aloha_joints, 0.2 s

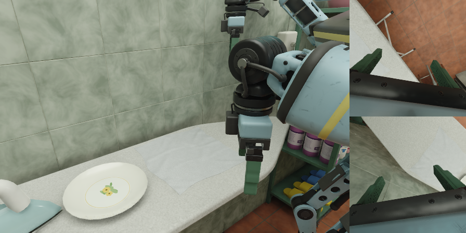R joints 160 9 -118 86 -41 80 -120, 457 -20 1173, 0 0 -100, 0 100 0, 110. L joints 90 70 -53 109 88 -108 36, 440 406 1019, -1 0 -100, 0 100 0, 110. Torso joints 440. Camera 504 785 1287, 18 -90 -40, -98 -19 -3
[1.567, 1.214, -0.924, 1.899, 1.533, -1.879, 0.637, 1.00, 2.798, 0.153, -2.067, 1.503, -0.717, 1.397, -2.086, 1.00, 0.440]

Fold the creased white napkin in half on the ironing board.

[1.536, 1.207, -0.820, 1.924, 1.521, -1.923, 0.648, 1.00, 2.856, 0.158, -2.041, 1.481, -0.704, 1.443, -2.085, 1.00, 0.423]
